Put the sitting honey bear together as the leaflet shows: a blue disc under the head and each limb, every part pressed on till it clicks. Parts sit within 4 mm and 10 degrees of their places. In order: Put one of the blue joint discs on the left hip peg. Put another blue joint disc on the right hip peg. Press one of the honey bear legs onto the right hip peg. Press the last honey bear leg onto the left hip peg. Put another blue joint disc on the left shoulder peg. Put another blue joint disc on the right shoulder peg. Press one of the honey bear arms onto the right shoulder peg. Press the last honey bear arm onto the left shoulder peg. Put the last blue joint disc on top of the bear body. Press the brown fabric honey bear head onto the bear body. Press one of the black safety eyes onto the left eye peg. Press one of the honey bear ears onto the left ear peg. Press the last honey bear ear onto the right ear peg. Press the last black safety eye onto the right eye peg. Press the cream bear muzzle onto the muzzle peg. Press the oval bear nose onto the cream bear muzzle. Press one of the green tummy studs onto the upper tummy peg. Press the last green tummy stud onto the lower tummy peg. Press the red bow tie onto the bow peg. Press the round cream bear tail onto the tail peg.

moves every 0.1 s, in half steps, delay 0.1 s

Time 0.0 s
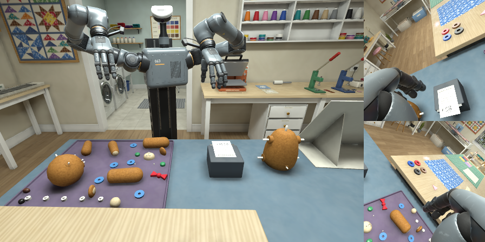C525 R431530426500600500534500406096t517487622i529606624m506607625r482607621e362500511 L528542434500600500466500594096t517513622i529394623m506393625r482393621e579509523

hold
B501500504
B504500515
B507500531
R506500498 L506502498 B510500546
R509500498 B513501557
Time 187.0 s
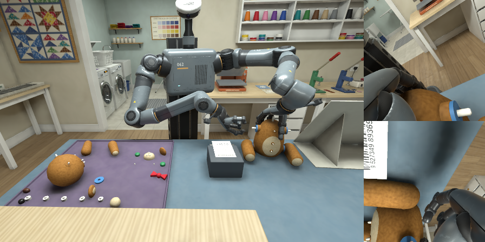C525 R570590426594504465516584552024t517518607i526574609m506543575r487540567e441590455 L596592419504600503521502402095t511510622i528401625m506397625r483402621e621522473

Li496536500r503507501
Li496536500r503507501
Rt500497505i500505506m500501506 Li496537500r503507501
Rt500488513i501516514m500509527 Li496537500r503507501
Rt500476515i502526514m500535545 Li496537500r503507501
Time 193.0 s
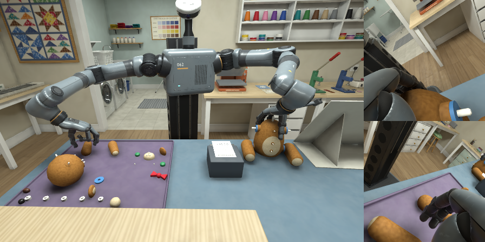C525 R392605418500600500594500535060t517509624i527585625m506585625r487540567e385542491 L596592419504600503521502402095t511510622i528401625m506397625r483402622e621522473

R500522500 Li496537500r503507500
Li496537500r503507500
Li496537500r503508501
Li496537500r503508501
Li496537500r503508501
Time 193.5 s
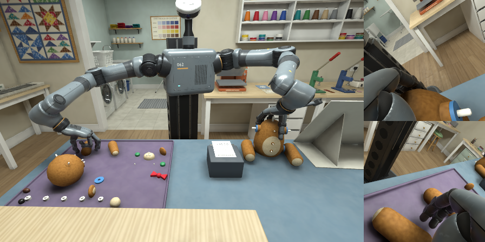C525 R392611418500600500594500535060t517509624i527585625m506585625r487540567e385545490 L596592419504600503521502402095t511510622i528401625m506397625r483402621e621522473

Rt500504500i500496500m500496500 Li496537500r503508501
Rt500505500i500495500m500495500 Li496537500r503508501
R500498500m500495500 Li496537500r503508501
Rt500504500i500495500m500495500 Li496537500r503508501
Rt500504500i500495500m500495500 Li496537500r503508501
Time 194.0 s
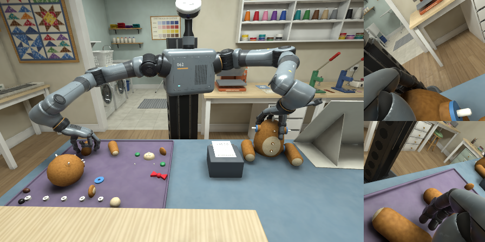C525 R392611418500600500594500535051t517513624i527581625m506581625r487540567e385545490 L596592419504600503521502402095t511510622i528401625m506397625r483402621e621522473

Rt500504500i500495500m500495500 Li496537500r503507501
Rt500504500i500495500m500495500 Li496537500r503507501
Rt500504500i500495500m500495500 Li496537500r503507501
Rt500504500i499495500m500495500 Li496537500r503507501
Rt500504500i499495500m500495500 Li496537500r503507500
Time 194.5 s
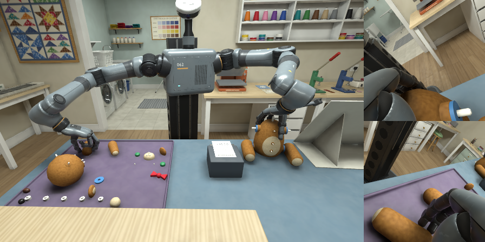C525 R392611418500600500594500535039t517518624i526573625m506573625r487540567e385545490 L596592419504600503521502402095t511510622i528401625m506397625r483402622e621522473

Ri500498499m500498499 Li496537500r503507500
Rt502524494i499489497m500490496r500500498 Li496537500r503507500
Rt504541485i498481494m500482492r500500497 Li496537500r503508501
Rt506548478i498476492m500478490 Li496537500r503508501
Rt506546479r500500497 Li496537500r503508501
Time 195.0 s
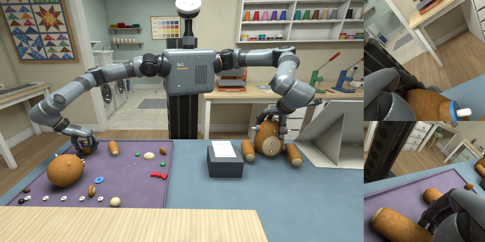C525 R392611418500600500594500535033t517521623i526570624m506570624r487540565e385545490 L596592419504600503521502402095t511510622i528401625m506397625r483402621e621522473

Rt506546479i498474491m500476490r500500497 Li496537500r503508501
Rr500500497 Li496537500r503508501
Rr500500497 Li496537500r503508501
Li496537500r503508501
Rt504530491i499484496m500484495 Li496537500r503508501
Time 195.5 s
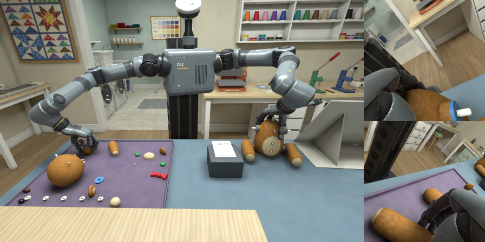C525 R392611418500600500594500535032t516522623i526570624m506570624r487540561e385545490 L596592419504600503521502402095t511510622i528401625m506397625r483402621e621522473

Rt501505499i500497499m500497499r500500501 Li496537500r503507501
Rt500499500i500501500m500501500 Li496537500r503507501
Rt500499500i500501500m500501500 Li496537500r503507501
Rt500499500i500502500m500502500r500500501 Li496537500r503507501
Rt500499500i500502500m500502500 Li496537500r503507500
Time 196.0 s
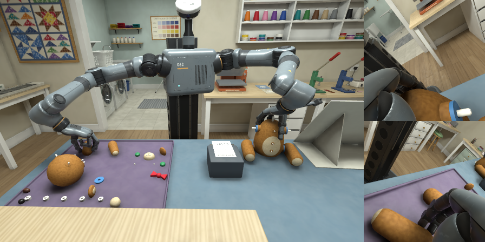C525 R392611418500600500594500535036t516519624i526572624m506572625r487540561e385545490 L596592419504600503521502402095t511510622i528401625m506397625r483402622e621522473

Rt501493500i501508500m500507500r500500502 Li496537500r503507500
Rt501488499i501512500m500512500r500500503 Li496537500r503507500
Rt501490500i501511500m500511500r500500504 Li496537500r503508501
Ri501505500m500506500 Li496537500r503508501
Rt500499500r500500502 Li496537500r503508501
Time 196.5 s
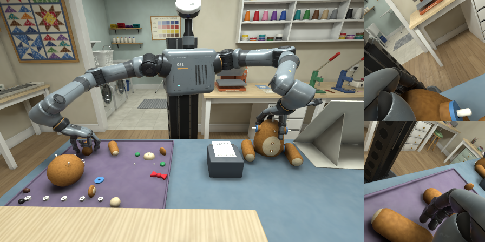C525 R392611418500600500594500535058t517509623i527583625m506583625r487540564e385545490 L596592419504600503521502402095t511510622i528401625m506397625r483402621e621522473

Li496537500r503508501
Rt500501500r500500501 Li496537500r503508501
Li496537500r503508501
Li496537500r503508501
Li496537500r503508501
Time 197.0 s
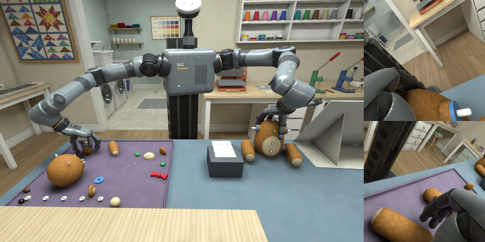C525 R392611418500600500594500535060t517508623i527585625m506585625r487540566e385545490 L596592419504600503521502402095t511510622i528401625m506397625r483402621e621522473

R498490501 Li496537500r503508501
R500470503e497482505 Li496537500r503507501
R505448503e495474507 Li496537500r503507501
R515428508500496500500e495474512 Li496537500r503507501
R533424517499492498500e495480522 Li496537500r503507500
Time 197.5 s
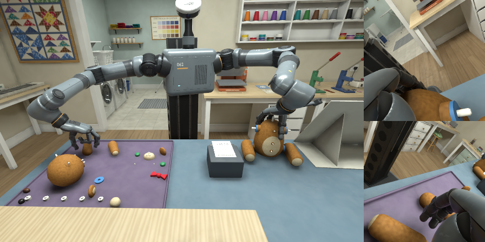C525 R392605419500600500594500535060t517508623i527585625m506585625r487540566e385542491 L596592419504600503520502402095t511510622i528401625m506397625r483402622e621522473

R561440529500490500500e496488529 Li496537500r503507500
R582466538500488500500e499502533 Li496537500r503507500
R587492541502486499500e499506527 Li496537500r503508501
R577510535502486499500 Li496537500r503508501
R551524523502490499500 Li496537500r503508501
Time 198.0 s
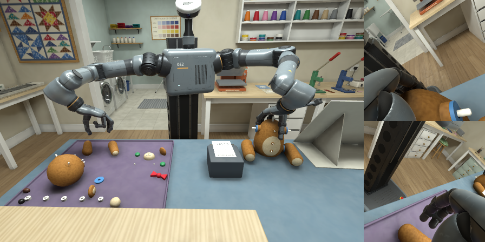C525 R410592426499600499590501544060t517508623i527585625m506585625r487540566e384540499 L596592419504600503521502402095t511510622i528401625m506397625r483402621e621522473

R525526511500494497500 Li496537500r503508501
R508516504 Li496537500r503508501
Li496537500r503508501
R500500500500500500500 Li496537500r503508501
Li496537500r503508501
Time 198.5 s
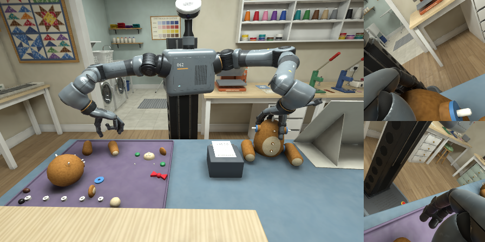C525 R417596429500600500587500549060t517508623i527585625m506585625r487540566e384541500 L596592419504600503521502402095t511510622i528401625m506397625r483402621e621522473

R501508502 Li496537500r503507501
R504532502500502500500 Li496537500r503507501
R506550500 Li496537500r503507501
R504556499 Li496537500r503507501
R502550499e501500492 Li496537500r503507500
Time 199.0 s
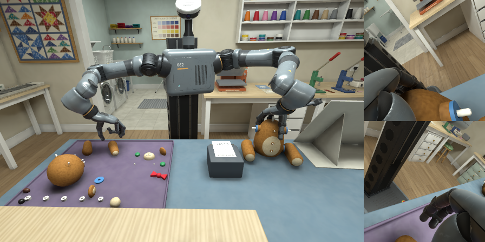C525 R418603429500600500588500548060t517508623i527585625m506585625r487540566e384542499 L596592419504600503521502402095t511510622i528401625m506397625r483402622e621522473

R501538502e500498494 Li496537500r503507500
R500522503e502506496 Li496537500r503507500
R498508501500500500500 Li496537500r503508501
Li496537500r503508501
Li496537500r503508501
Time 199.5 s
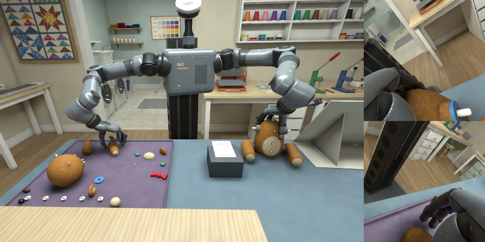C525 R418612429500600500588500548060t517508623i527585625m506585625r487540566e385543497 L596592419504600503521502402095t511510622i528401625m506397625r483402621e621522473

Li496537500r503508501
Rt500505500i500495500m500495500 Li496537500r503508501
R501498502 Li496537500r503508501
Rt500505500i500495500m500495500 Li496537500r503508501
Rt500504500i500495500m500495500 Li496537500r503508501
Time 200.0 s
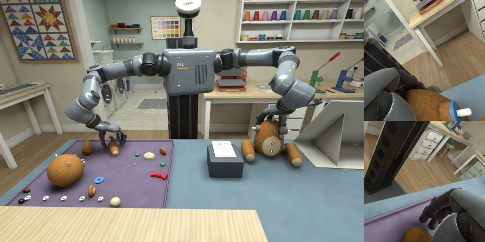C525 R418611429500600500588500548053t517512623i527581625m506582625r487540566e385543497 L596592419504600503521502402095t511510622i528401625m506397625r483402621e621522473

Rt500504500i500495500m500495500 Li496537500r503507501
Rt500504500i500495500m500494500 Li496537500r503507501
Rt500504500i500495500m500494500 Li496537500r503507501
Rt500504500i500495500m500494500 Li496537500r503507500
Rt500504500i500495500m500494500 Li496537500r503507500
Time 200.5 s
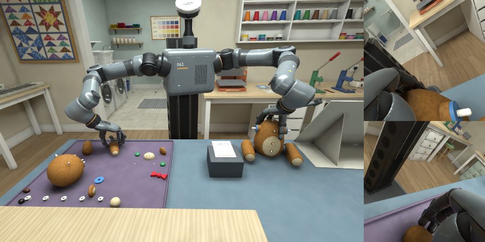C525 R418611429500600500588500548040t517517623i526574625m506574625r487540566e385543497 L596591419504600503521502402095t511510622i528401625m506397625r483402622e621522473

Rt500499500i500500499m500494500 Li496537500r503507500
Rt501514498i499493499m500494498r500500499 Li496537500r503508501
Rt503534490i499485496m500486494r500500497 Li496537500r503508501
Rt506549480i498477493m500479490 Li496537500r503508501
Rt506547479i498477492m500478489r500500497 Li496537500r503508501
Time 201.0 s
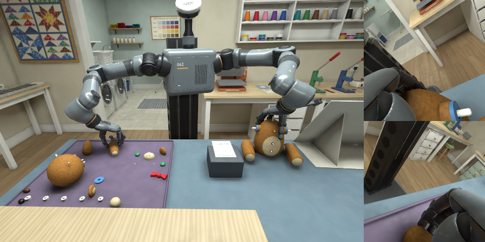C525 R418611429500600500588500548034t517519624i526570624m506569625r487540565e385543497 L596592419504600503521502402095t511510622i528401625m506397625r483402621e621522473

Rt506548478i498474491m500475488r500500497 Li496537500r503508501
Rr500500497 Li496537500r503508501
Rr500500497 Li496537500r503508501
Li496537500r503508501
Rt508548478r500501497 Li496537500r503507501
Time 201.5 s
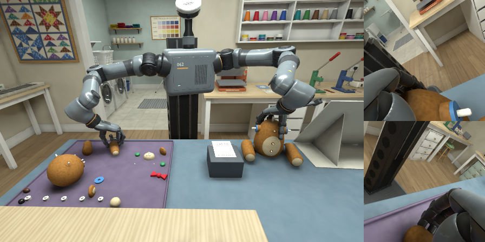C525 R418611429500600500588500548032t515521623i526570624m506569625r487540561e385543497 L596592419504600503521502402095t511510622i528401625m506397625r483402621e621522473

Li496537500r503507501
Li496537500r503507501
Rr500501499 Li496537500r503507501
Li496537500r503507500
Li496537500r503507500
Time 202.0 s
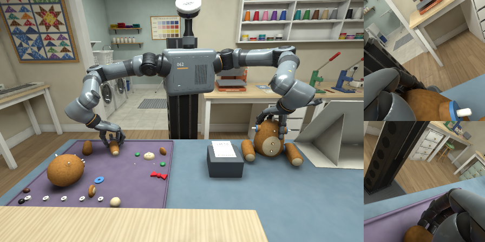C525 R418611429500600500588500548032t516521623i526570624m506569625r487541558e385543497 L596591419504600503521502402095t511510622i528401625m506397625r483402622e621522473

Li496537500r503507500
Li496537500r503508501
Li496537500r503508501
Li496537500r503508501
Li496537500r503508501
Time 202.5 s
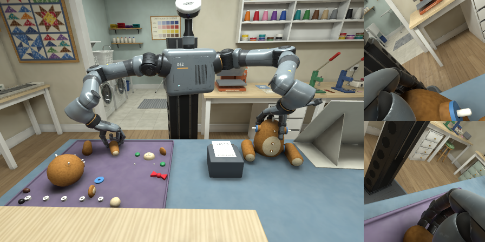C525 R418611429500600500588500548032t516521623i526570624m506569625r487542557e385543497 L596592419504600503521502402095t511510622i528401625m506397625r483402621e621522473

Li496537500r503508501
Li496537500r503508501
R497490500500502500500 Li496537500r503508501
R493466498500508500500 Li496537500r503508501
R495452488500520500500 Li496537500r503507501
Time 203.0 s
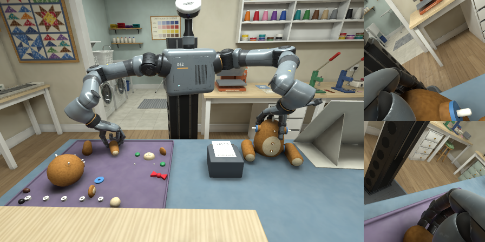C525 R418610429500600500588500547032t516521623i526570624m506569625r487542557e385543498 L596592419504600503521502402095t511510622i528401625m506397625r483402621e621522473

R505460475500544500500 Li496537500r503507501
R511478464500562500500e501506517 Li496537500r503507501
R513496457499568498500e501506517 Li496537500r503507501
R512514461499560498500e502506514 Li496537500r503507500
R508530475499540498500 Li496537500r503507500
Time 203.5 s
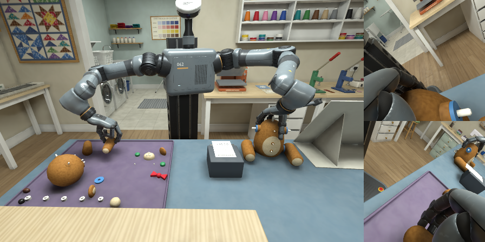C525 R419603421500600500600500506032t516521623i526570624m506569625r487542557e385543502 L596592419504600503521502402095t511510622i528401625m506397625r483402622e621522473

R502538487498522501500 Li496537500r503507500
R500534494 Li496537500r503508501
R500524500t509548478r500501499 Li496537500r503508501
R498510501499500498500 Li496537500r503508501
R500502503 Li496537500r503508501
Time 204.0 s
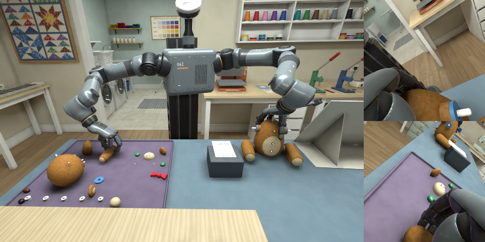C525 R420611417499600500599501486032t516521623i526570624m506569625r487542557e385545503 L596592419504600503521502402095t511510622i528401625m506397625r483402621e621522473

Li496537500m500518500r503508501
Li496537500r503508501
R500500500t504531490i499484495m500485494 Li496537500r503508501
Rt500506499i500497499m500497499 Li496537500r503508501
Rt500499500i500501500m500501500 Li496537500r503508501
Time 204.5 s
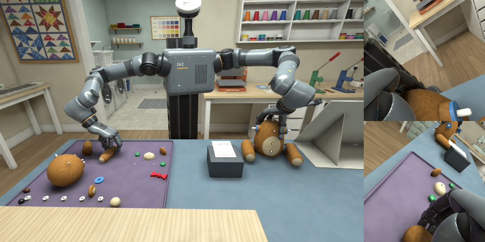C525 R421611418500600500599500486033t518520624i526570624m506569625r486543556e385546503 L596592419504600503521502402095t511510622i528401625m506397625r483402621e621522473

Rt500499500i500501500m500501500 Li496537500r503507501
Rt500499500i500502500m500502500 Li496537500r503507501
Rt500499500i500502500m500502500 Li496537500r503507501
Rt500494499i501508500m500507499r500499503 Li496537500r503507501
Rt500491499i501512500m500512499r500498506 Li496537500r503507500
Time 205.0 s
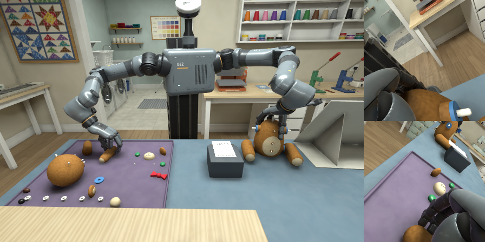C525 R421611417500600500599500486039t518517624i526573624m506572625r486543556e385546503 L596591419504600503521502402095t511510622i528401625m506397625r483402622e621522473

Rt499491500i501512500m500512500r500497507 Li496537500r503507500
Rt499495500i501506500r500499506 Li496537500r503507500
Ri500501500r500500504 Li496537500r503508501
Rr500500503 Li496537500r503508501
Rt500501500 Li496537500r503508501
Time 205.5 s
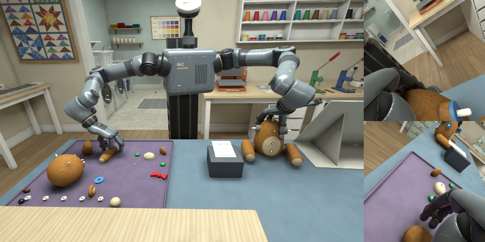C525 R421611417500600500599500486061t517508623i527586625m506585625r487540565e385546503 L596592419504600503521502402095t511510622i528401625m506397625r483402621e621522473

Li496537500r503508501
Li496537500r503508501
Li496537500r503508501
R498488501 Li496537500r503508501
R498462501 Li496537500r503508501
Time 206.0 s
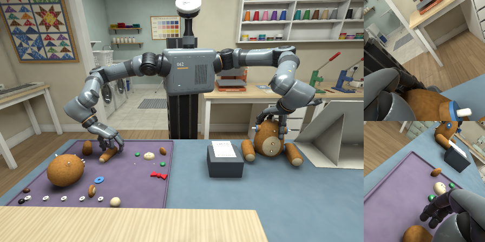C525 R421611417500600500599500486060t517509623i527585625m506585625r487540566e385546503 L596592419504600503521502402095t511510622i528401625m506397625r483402621e621522473

R501430502e497482505 Li496537500r503508501
R501400502e497480505 Li496537500r503507501
R501392502e497482503 Li496537500r503507501
R498412501e497484500 Li496537500r503507501
R498442501e499492496 Li496537500r503507501
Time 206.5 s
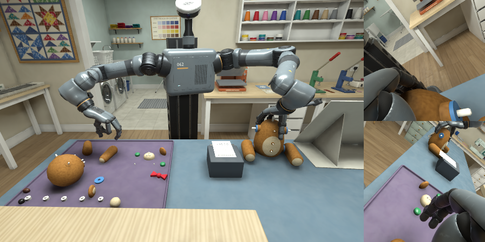C525 R421591417500600499599500486060t517509623i527585625m506585625r487540566e385542505 L596592419504600503521502402095t511510622i528401625m506397625r483402622e621522473

R500472500 Li496537500r503507500
Li496537500r503507500
Li496537500r503507500
Li496537500r503508501
Li496537500r503508501
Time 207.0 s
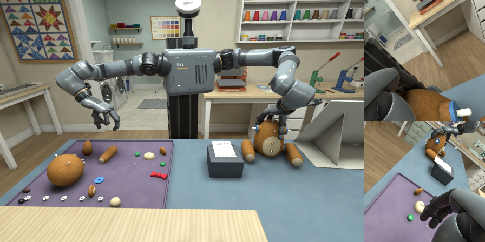C525 R421583417500600500599500486060t517509623i527585625m506585625r487540566e384541504 L596592419504600503521502402095t511510622i528401625m506397625r483402621e621522473

R498502491497502503500 Li496537500r503508501
R498506473492506506500 Li496537500r503508501
R500508453486508512500e500506479 Li496537500r503508501
R500508432477510517500e501510470 Li496537500r503508501
R500504411469512519500e501508465 Li496537500r503508501
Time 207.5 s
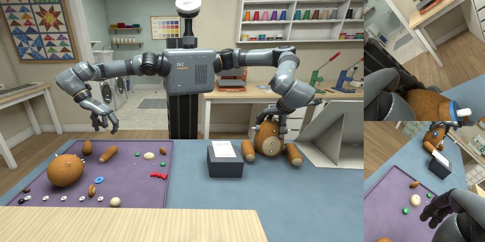C525 R420584412495600495598504482060t517509623i527585625m506585625r487540566e384541502 L596591419504600503521502402095t511510622i528401625m506397625r483402621e621522473

R503494395460512524500e502502459 Li496537500r503508501
R508478383451510526500e504500452 Li496537500r503507501
R517460375444506524500e506498448 Li496537500r503507501
R527438375437502525500e507496449 Li496537500r503507501
R541420384433494523500 Li496537500r503507501
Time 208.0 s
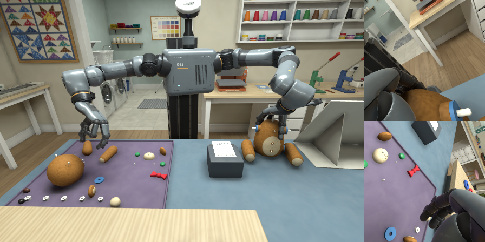C525 R421581381472587460594516469060t517509623i527585625m506585625r487540566e385541489 L596591419504600503521502402095t511510622i528401625m506397625r483402622e621522473

R557406397432486521500 Li496537500r503507501
R568398416435480519500e509488458 Li496537500r503507500
R579396438438476516500e508488467 Li496537500r503507500
R581404460443472517500e508484469 Li496537500r503507500
R580418477452470515500e506484476 Li496537500r503508501e501500502
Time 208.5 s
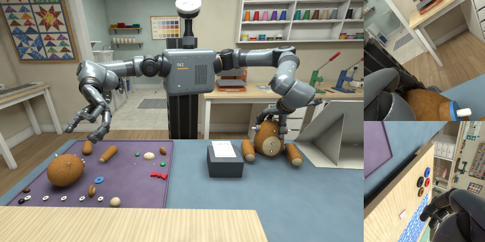C525 R436554353467544416594516471060t517509623i527585625m506585625r487540566e387536476 L596591419504600503521502402095t511510622i528401625m506397625r483402621e621522473

R570434490462472514500e506488479 Li496537500r503508501
R558452498471478512500e504488486 Li496537500r503508501e501500502
R542468503480484507500e502492490 Li496537500r503508501
R524482503490490503500 Li496537500r503508501
R507494502496494501500 Li496537500r503508501
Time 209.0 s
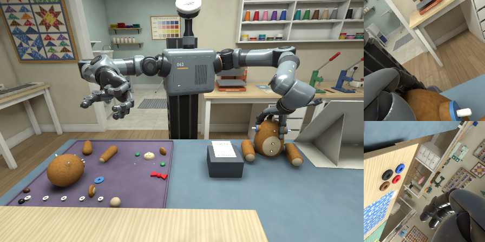C525 R453537349483511402597521486060t517509623i527585625m506585625r487540566e389532471 L596592419504600503521502402095t511510622i528401625m506397625r483402621e621522473

Li496537500r503508501
R498500501 Li496537500r503508501
Li496537500r503508501
Li496537500r503507501
Li496537500r503507501
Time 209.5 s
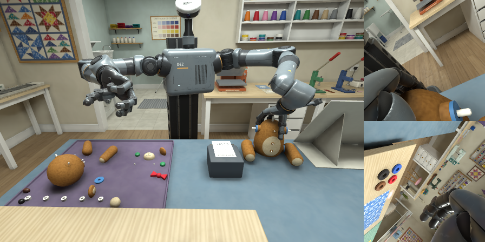C525 R455536349486509401597521488060t517509623i527585625m506585625r487540566e389532471 L596591419504600503521502402095t511510622i528401625m506397625r483402622e621522473

Li496537500r503507501
R500498503 Li496537500r503507501
Li496537500r503507501
Li496537500r503507500
Li496537500r503507500
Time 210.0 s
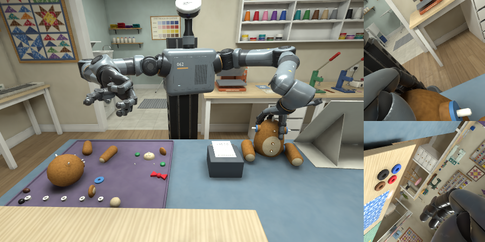C525 R455536349486510401597521488060t517509623i527585625m506585625r487540566e389532471 L596591419504600503521502402095t511510622i528401625m506397625r483402622e621522473

Li496537500r503507500
R501496502498498501500 Li496537500r503508501
R517486504491492505500 Li496537500r503508501
R542472509481482511500e501498492 Li496537500r503508501
R572458520470470517500e504492486 Li496537500r503508501
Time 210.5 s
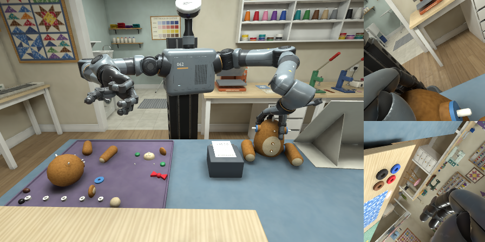C525 R456535349488506401597523490060t517509623i527585625m506585625r487540566e389532471 L596591419504600503521502402095t511510622i528401625m506397625r483402621e621522473

R599450536460458524500e506490482 Li496537500r503508501
R619452557453448532500 Li496537500r503508501
R630466579450438540500 Li496537500r503508501
R629488600449432546500e510480478 Li496537500r503508501
R616516612452430549500 Li496537500r503508501
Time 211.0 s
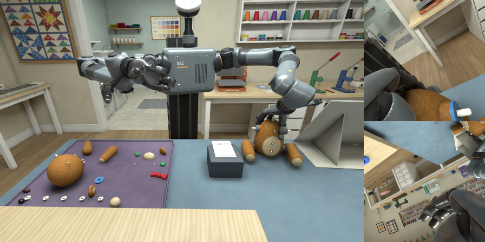C525 R486522361533473410586549516060t517509623i527585625m506585625r487540566e391528466 L596591419504600503521502402095t511510622i528401625m506397625r483402621e621521473

R594546614457432555500 Li496537500r503507501
R568558611463438552500 Li496537500r503507501
R540568597470446549500 Li496537500r503507501
R519566575478456542500 Li496537500r503507501
R506552553484468534500 Li496537500r503507501
